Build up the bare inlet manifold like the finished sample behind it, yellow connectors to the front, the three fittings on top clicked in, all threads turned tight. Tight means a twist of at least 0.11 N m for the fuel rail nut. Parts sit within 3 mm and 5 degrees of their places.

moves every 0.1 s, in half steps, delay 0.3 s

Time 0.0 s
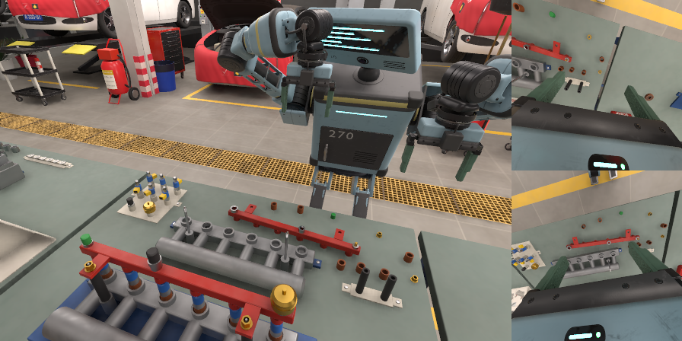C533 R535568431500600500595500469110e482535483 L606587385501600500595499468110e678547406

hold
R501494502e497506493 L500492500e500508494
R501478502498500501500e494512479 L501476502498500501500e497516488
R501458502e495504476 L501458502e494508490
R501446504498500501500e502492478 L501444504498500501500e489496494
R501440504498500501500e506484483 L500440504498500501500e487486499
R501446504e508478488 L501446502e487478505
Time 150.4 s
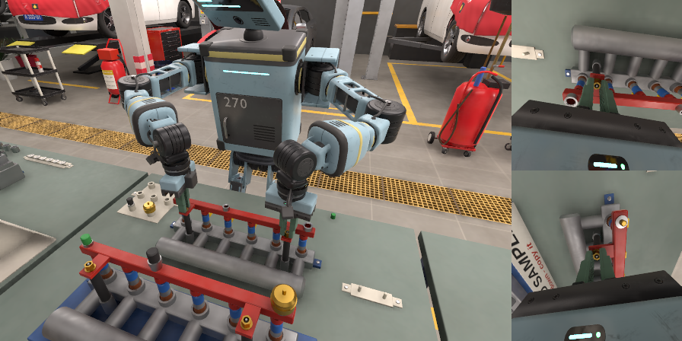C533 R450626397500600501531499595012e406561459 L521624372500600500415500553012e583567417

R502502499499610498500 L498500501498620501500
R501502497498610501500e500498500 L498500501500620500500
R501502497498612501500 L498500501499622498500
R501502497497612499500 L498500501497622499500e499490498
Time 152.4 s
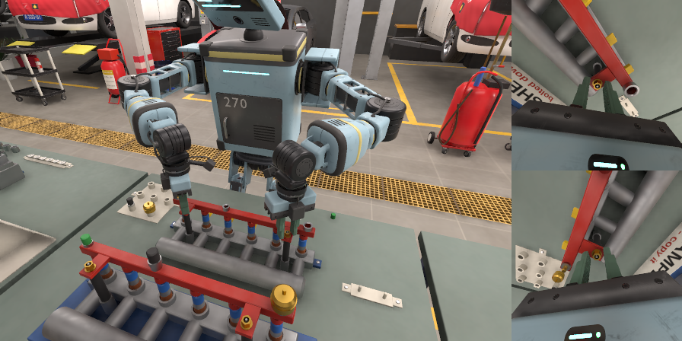C533 R450627397500600500535500406025e405561459 L520624372500600500594500535025e583565417

R498474501 L505474507
R491476506500500500519 L516476518
R471480518e467480515 L535482540
R446486532 L554486560
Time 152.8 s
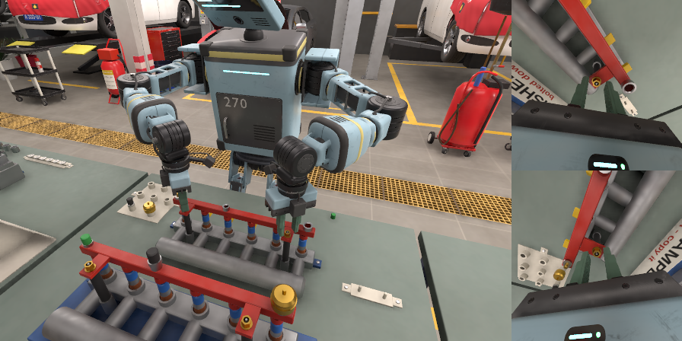C533 R450624397500600500535500406025e405560459 L521621372500600500594500535037e583564417

R417492550 L570492580501498502500
R395498565500498500500 L579500591
R384506572e400496578 L584514598
R382518572e408500584 L586530597
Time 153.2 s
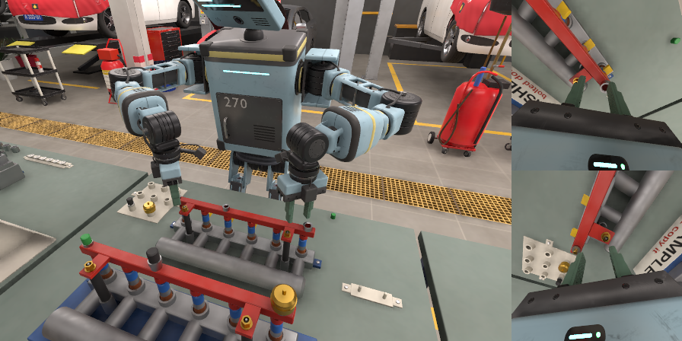C533 R441620401500600500535500406044e398556463 L530618382500600499594500535040e593562421

R383534570e419512588 L586550597502498499500
R383552570e428522591 L585568595
R389568568e441526586 L578584589
R399582561e455532576 L570598580
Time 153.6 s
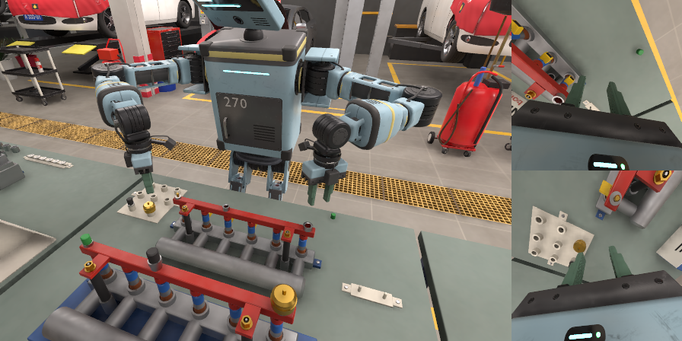C533 R417622417500600499535499407044e377556479 L548622403499600499593501536040e615562435

R423588545e473534552 L551598559
R451584528500498500500e489532528 L534586536
R477566513 L517564517
R493540503 L506540504
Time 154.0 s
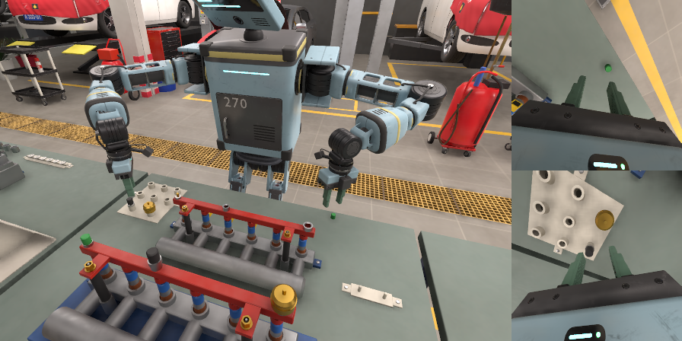C533 R394638431500600500535500406044e364562498 L564641421500600499593500537040e629564453

R502518499 L500518500
hold
L500500500
hold
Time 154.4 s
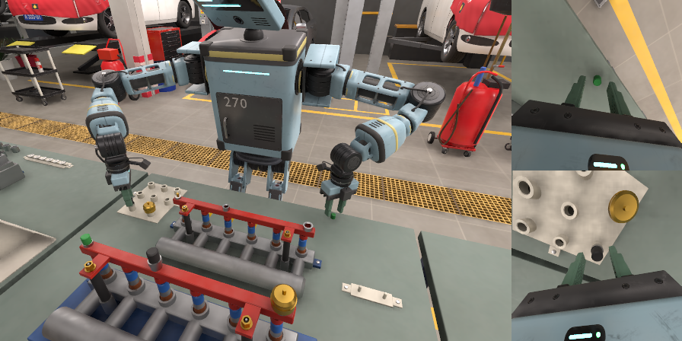C533 R390650434501600500536500407044e363567501 L567653424500600500593500536040e630566455

hold
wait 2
L501510502
L503518501502500499500
L502518499
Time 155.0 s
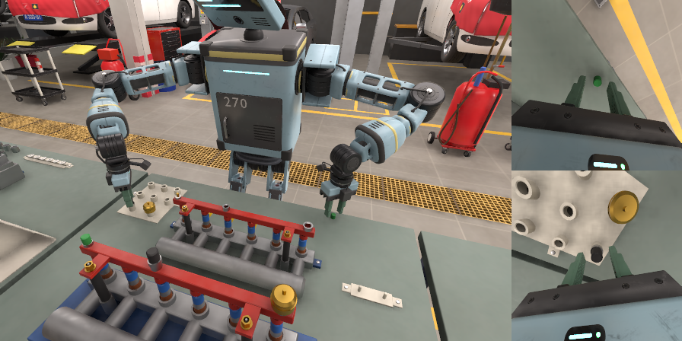C533 R390650433501600500536500407044e363567501 L567653424500600500593500537040e630567455

L499512498500500500460
L500506500
hold
hold
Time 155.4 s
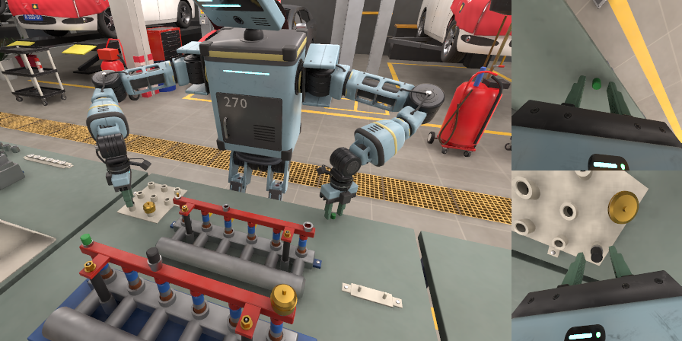C533 R390650433501600500536500407044e363567501 L567656424500600500593500537039e629567454

L500498500
L497484499
L491464499
L468440495
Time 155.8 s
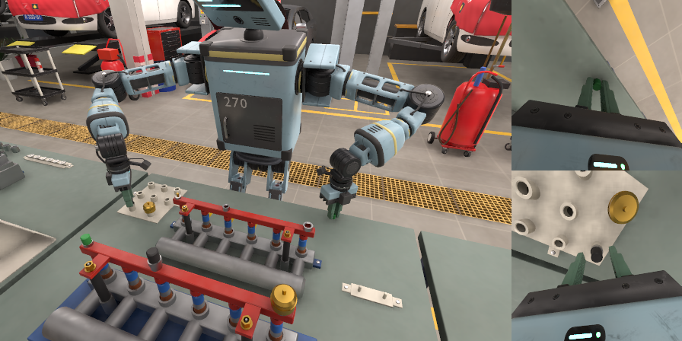C533 R390650433501600500536500407044e363567501 L567657424500600500593500537015e629568454

L441424491
L407422487e456498433
L382426484
L369432483
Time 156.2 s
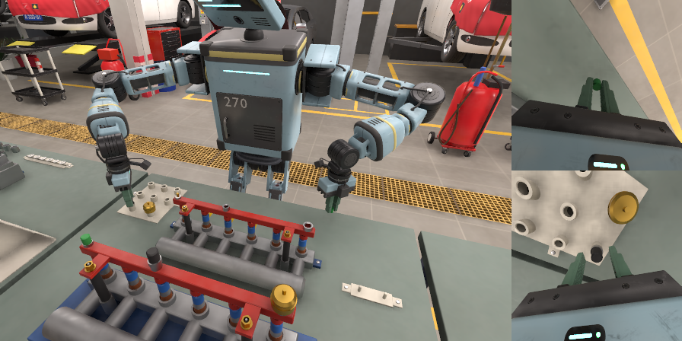C533 R390650433500600500536500407044e363567501 L563647423500600500593500537015e629566454

L364438483
L364444483
L364448483e377486422
L365454485e371480435
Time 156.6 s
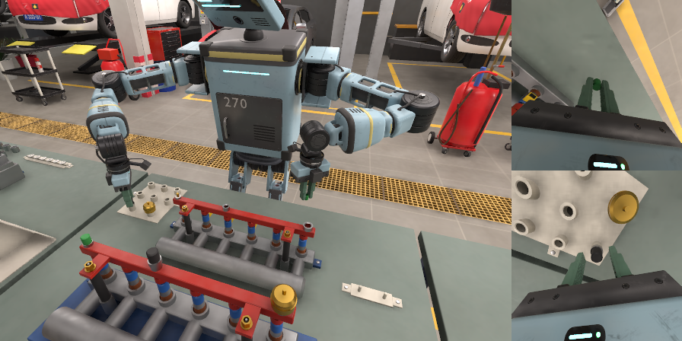C533 R390650433500600500536500407044e363567501 L537632420500600500593500536015e615567436

L364458483
L364466483
L366470482
L367476484
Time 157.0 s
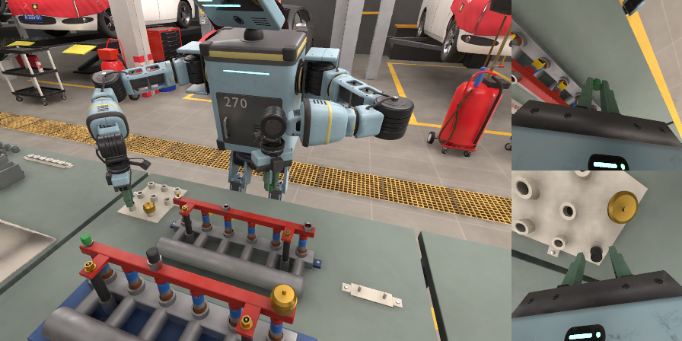C533 R390650433500600500536500407044e363567501 L508621417500600500593500537015e588564419

L365482485
L364488483
L366492482
L375498483
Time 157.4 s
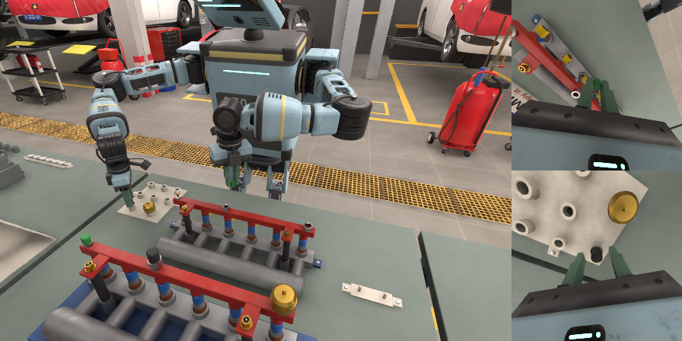C533 R390650433500600500536500407044e363567501 L479615413501600501593499537015e559562413

L388500484
L419506487
R500500500 L451510491
L480514493
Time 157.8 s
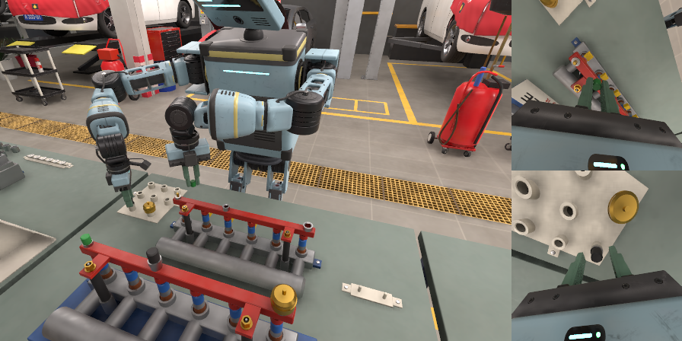C533 R390650433500600500536500407044e363567501 L451613410501600501593499537015e530561418

L496514495
L501510497
hold
hold
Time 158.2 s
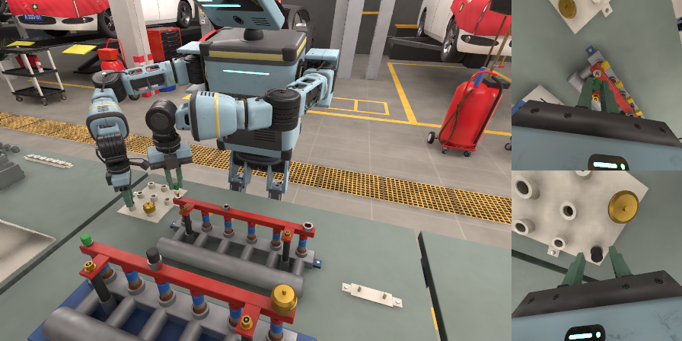C533 R390650433500600500536500407044e363567501 L442615409500600500593500537015e517561424

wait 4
R500506500 L500508504
R500510500501500502500 L497516510
R500510500 L498522507
R500506500 L499522503
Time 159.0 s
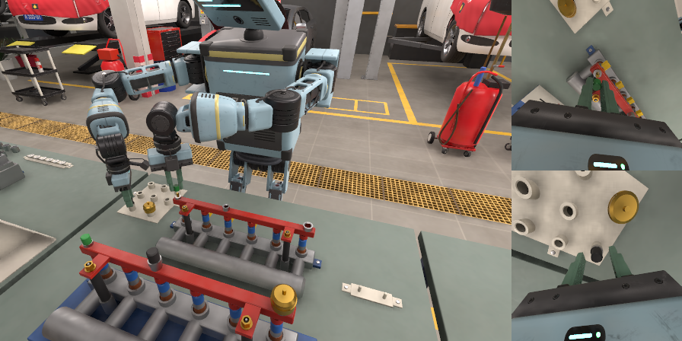C533 R390650433501600500536500407044e363567501 L442616409500600500593500536015e517562424

R500504500 L500526500
L500524500
L500518500
hold
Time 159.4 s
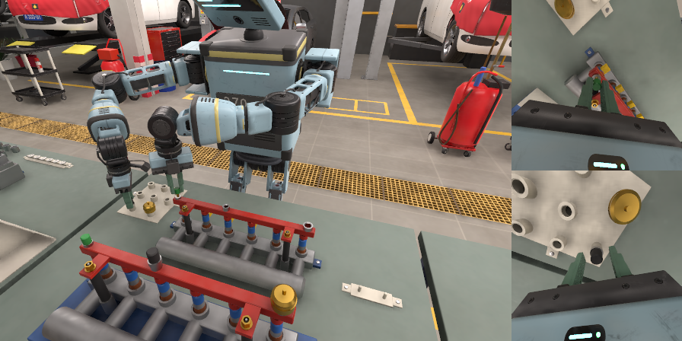C533 R390651433500600500536500407044e364568500 L442620410500600500593500536015e517564424

hold
hold
hold
hold
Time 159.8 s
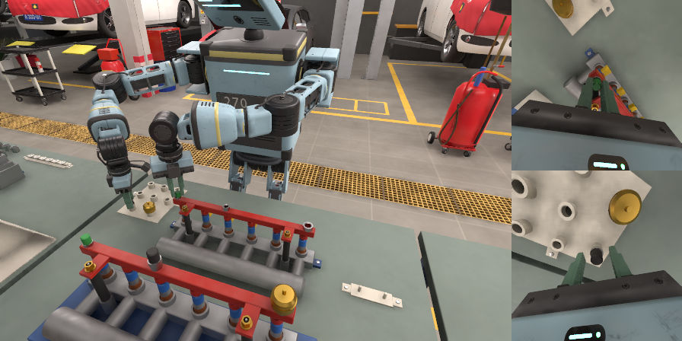C533 R390652433500600500536500407044e364568500 L441622410500600500593500536015e517565424

hold
R497498499
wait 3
L500514500
L500522500
L500528500
L502532499
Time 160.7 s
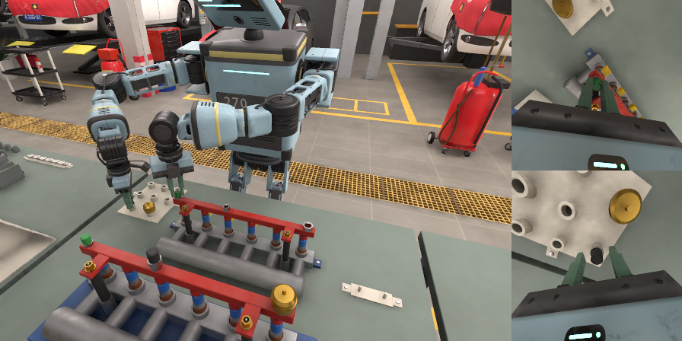C533 R389652433500600500536500407044e364568500 L441622410500600500593500536015e517565424

L502532499
hold
hold
hold
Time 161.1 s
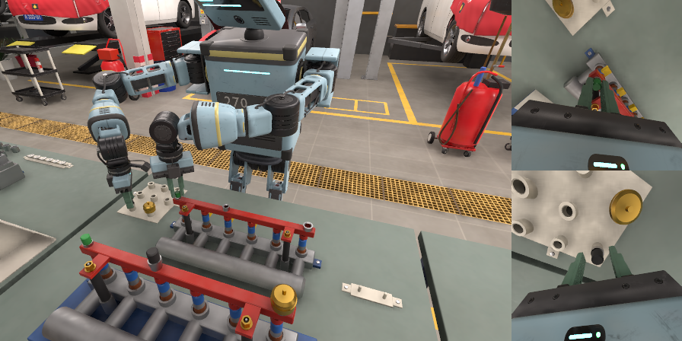C533 R390652434500600500536500407044e364568500 L441623410499600500593501537015e517565424

L502514499
L502500499
L502498499
hold
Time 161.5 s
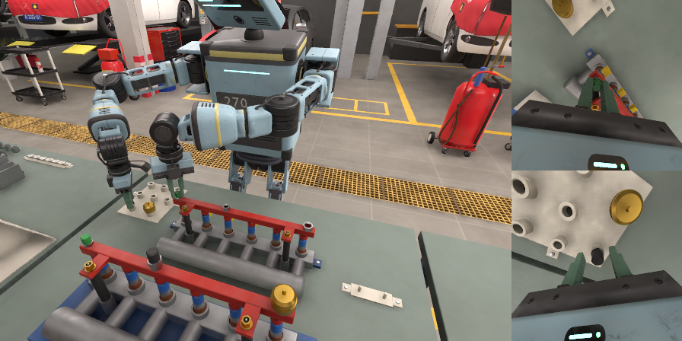C533 R390652434500600500536500407044e364568500 L441623410499600500593501536015e517566424

hold
hold
R501502502500500500460 L500496500500500500513
R501502502500500500460
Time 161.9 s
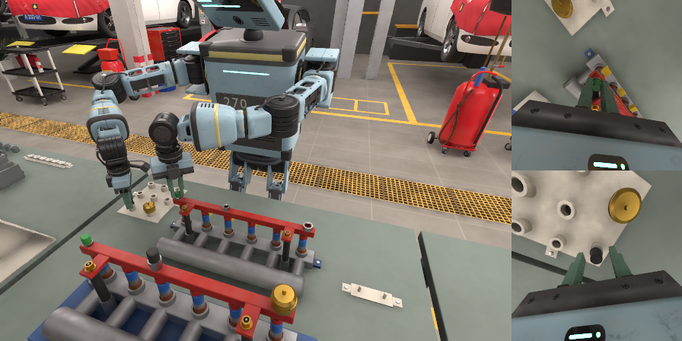C533 R389651433500600500536500407044e363568500 L441623410500600500593500536015e517566424

R501502502500500500461
hold
R500504500 L500504500
hold
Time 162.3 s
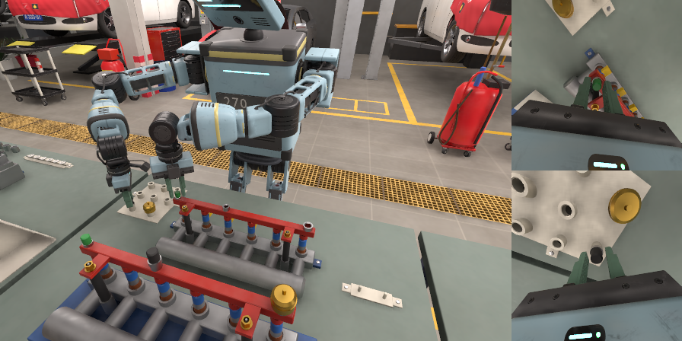C533 R389651433500600500536500407025e363568501 L441623410500600500593500537028e517565424

L500500500
L500486500
R500502500 L502472499
R500486500 L516466498
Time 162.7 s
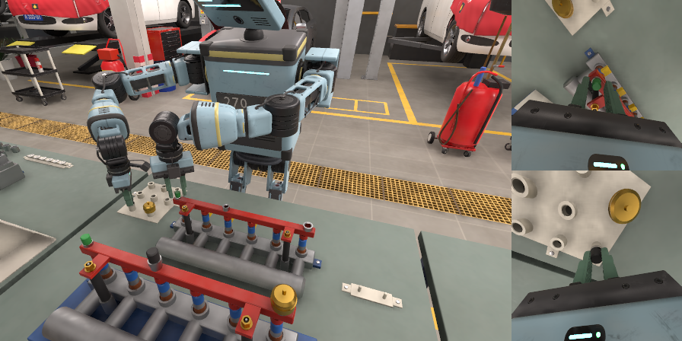C533 R389651433500600500536500407018e363568501 L441623410500600500593500536028e517565424

R504464499 L539472500
R520428492 L575482498
R541402484e503458486 L609492498
R573394471e517454461 L630498496
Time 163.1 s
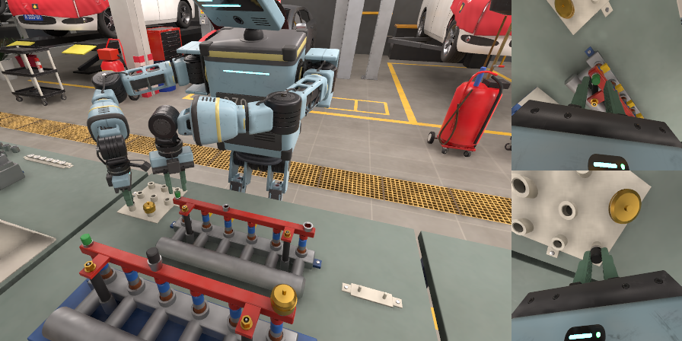C533 R389650433500600500537500407018e363568501 L443618410500600500593500536028e519563423

R600400460e533458437 L640502496
R617414454e548464421 L642502495
R623432451e561470416 L643504497
R625448451e571476414 L643502497
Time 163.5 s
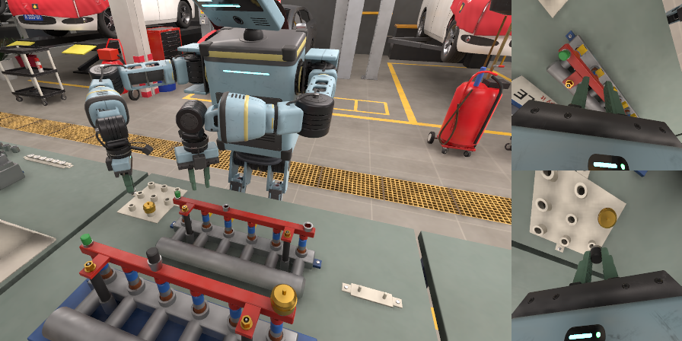C533 R398631430500600500536500407018e364560498 L463615409499600499593501536028e541562415

R624460449e579480417 L643500497
R624480449e587492420 L643504497
R624490449e595496426 L642500495
R624496449e603500434 L642500495
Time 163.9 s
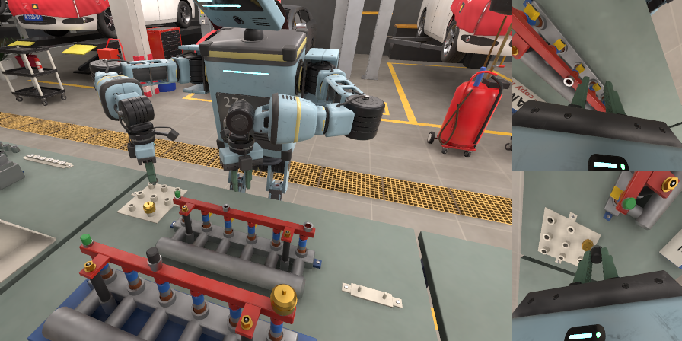C533 R424615419499600500536500407018e377553480 L494615408499600499593501536028e571562414

R625500451e609504440 L640502496
R621500452e613506449 L634500496
R612502456e613508460 L621500497
R587502464e593506474 L589500497
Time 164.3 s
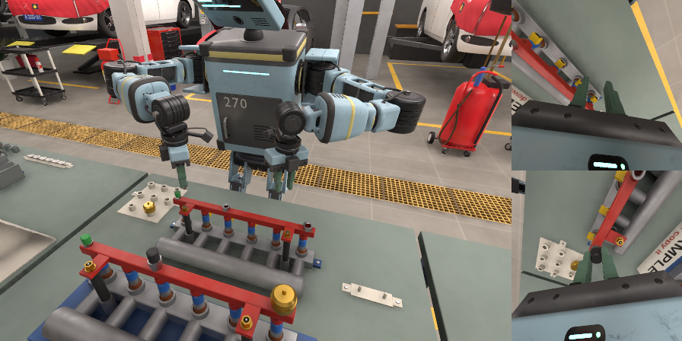C533 R451613408499600501536501407018e397552463 L525615407499600499593501536028e600562424

R557508475e566506487 L555502498
R525514486 L523502499
R506516493 L506498500
R500514500
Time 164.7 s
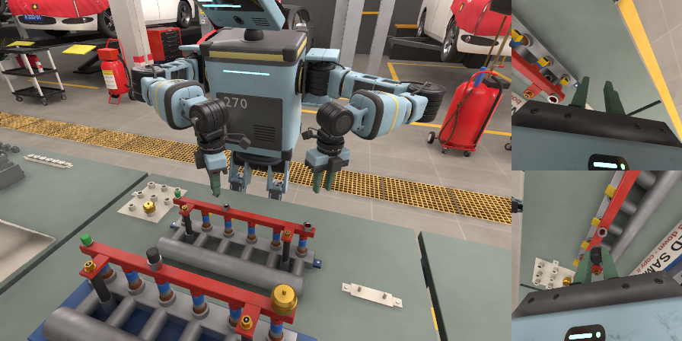C533 R474612399499600500536501407018e421553454 L550615407499600500593501536028e620560440

hold
hold
R500500500
hold
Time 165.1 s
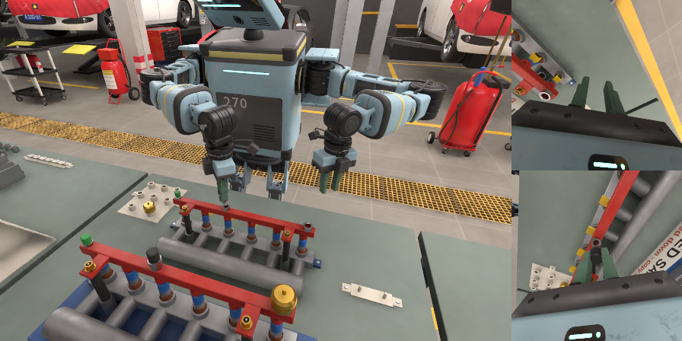C533 R478615397500600500536500407018e425555454 L553615407500600500593500536028e622560442

hold
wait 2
R504506500
R507512502
R505520502
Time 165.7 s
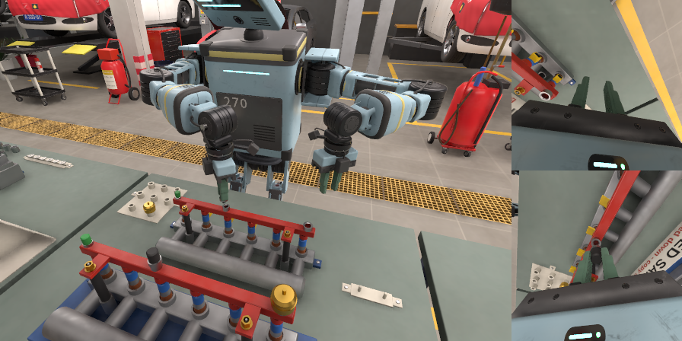C533 R478615397500600500536500407018e425554454 L553615407500600500593500536028e621560442

R500522500
R500524500
R500522500
R499516498
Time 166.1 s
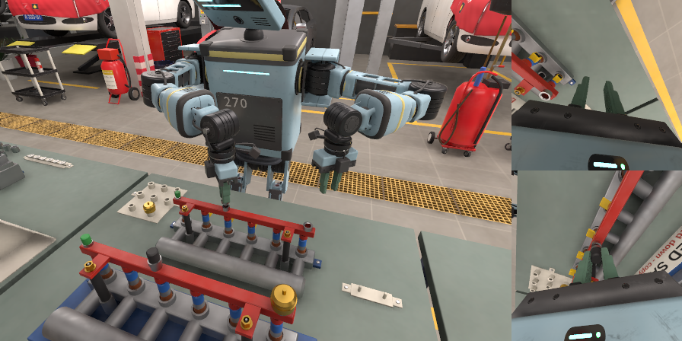C533 R479619397500600500536500407018e426556453 L553615407500600500593500536028e621560442

R499506498
hold
hold
R499512498
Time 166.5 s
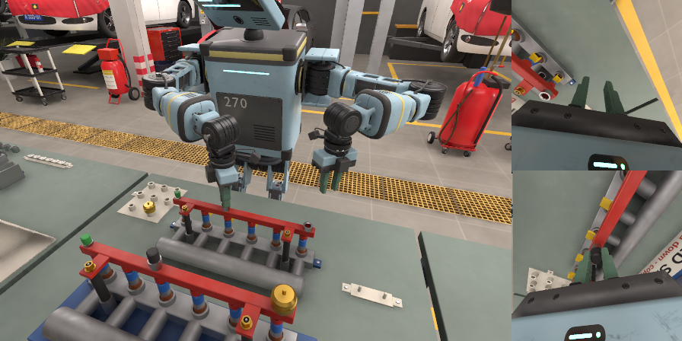C533 R479622398500600500536500407018e426558453 L553615407500600500593500536028e621560442

R499520498
R499528498
R499534498
hold
hold
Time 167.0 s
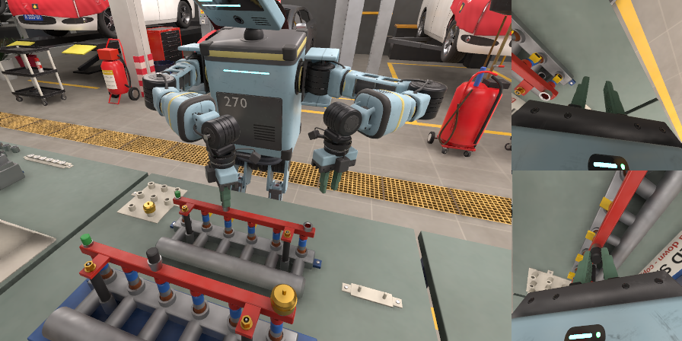C533 R479622398500600500536500407018e427558453 L553615407500600500593500536028e621560442

L500500494
hold
R497532499
R497516499
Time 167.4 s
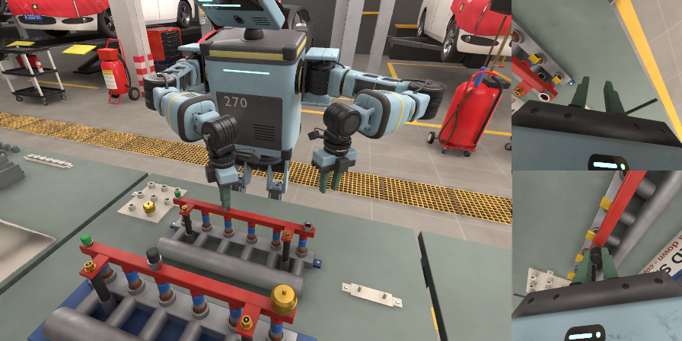C533 R479622398500600500536500407018e427559453 L553616407500600500593500536028e621560442

R499500498
R499498498
R499496498
hold
hold
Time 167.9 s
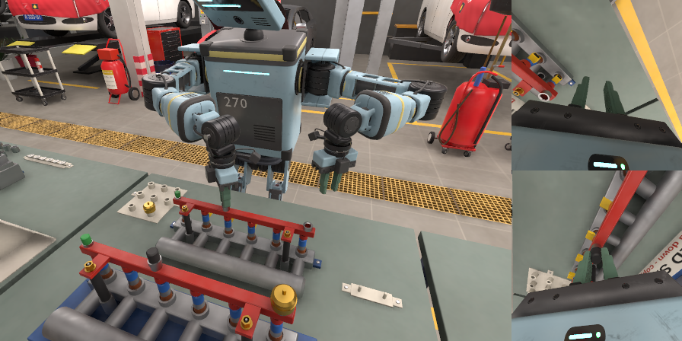C533 R479622398500600500536500407018e426559453 L553616407500600500593500536028e621561442

R499496498500500500514
hold
hold
hold
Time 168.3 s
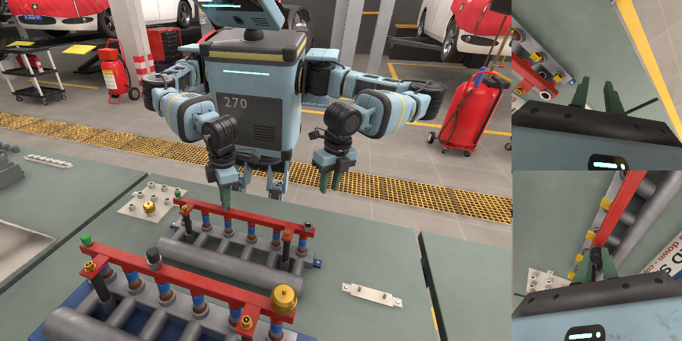C533 R479622398500600500536500407018e426559453 L553615406500600500593500536028e622560442

R501502502
R500486500
R498470501500500500530
R494466502
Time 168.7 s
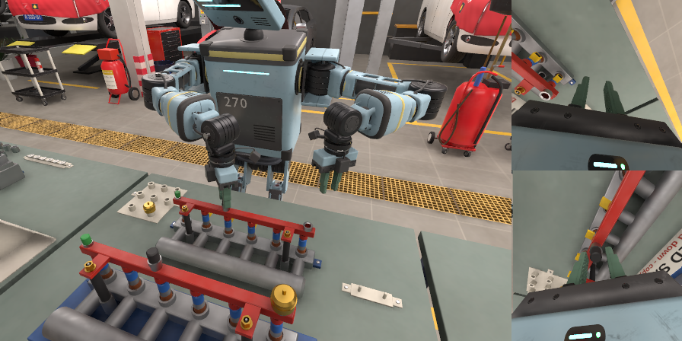C533 R479621397500600500536500407032e426558453 L553615406500600500593500536028e621560442

R486474508e482478503
R464486517e458482508
R439496524e431492516
R413500535e407496526
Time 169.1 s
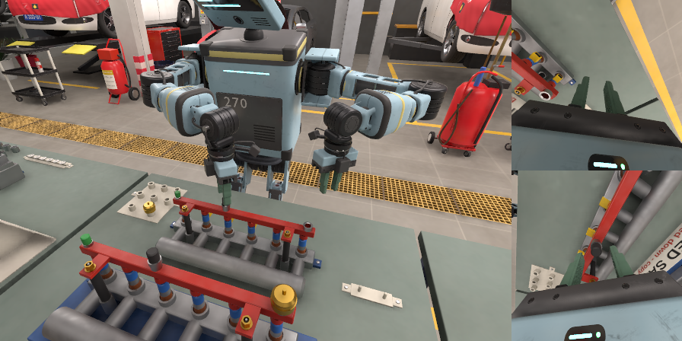C533 R478616397500600500536500407055e425556453 L553615406500600500593500536028e621560442

R397502543e394496537
R389502546e392496547
R387500547e397496556
R388508549e404502562
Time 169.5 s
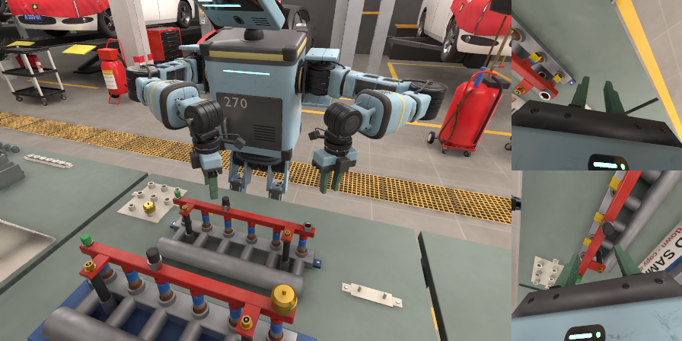C533 R466614403500600499536500407062e411553457 L553615406500600500593500536028e622560442

R387516547502500499500e412506565
R387548547e420522568
R389580546e428538569
R397602543e441546564
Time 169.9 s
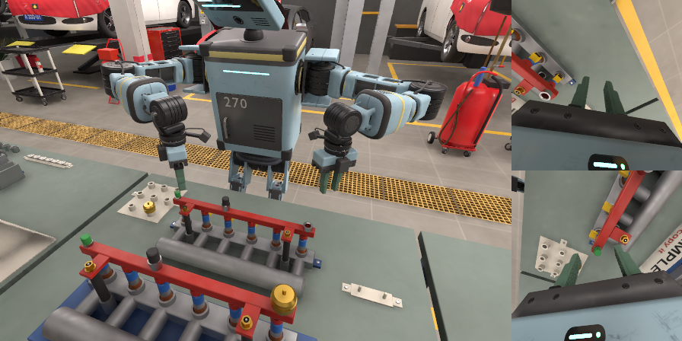C533 R442614413500600499536499407062e389552469 L553615406500600500593500536028e622560442

R410616538e457552554
R435610526e475550536
R458592514e490540519
R481566507
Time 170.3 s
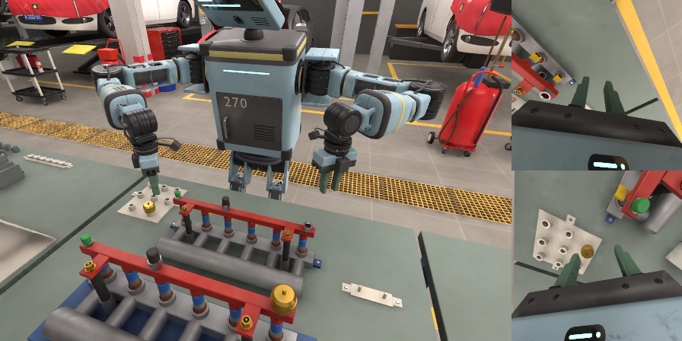C533 R419629423500600500536500407062e373559484 L553615406500600500593500536028e621560442

R494540502
R500518500
hold
hold
